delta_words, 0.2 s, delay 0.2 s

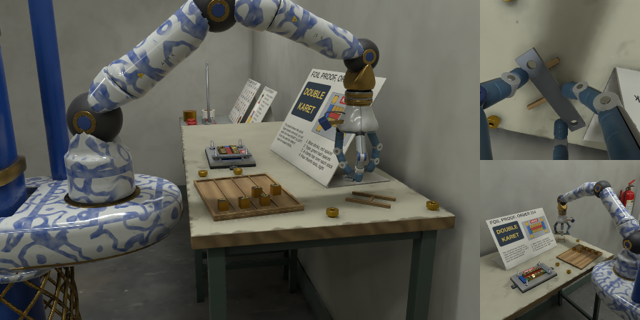R 256 288 956, -1 100 0, 6 0 100, 53, tips 0 -46 147, 9 5 148, -40 25 146. Base. Camera 359, 0 26 96, 100 2 0

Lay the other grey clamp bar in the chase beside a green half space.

R left 81 up 21 away 49 cw 10 close 15t500503500i488493493m506503500 B500500500
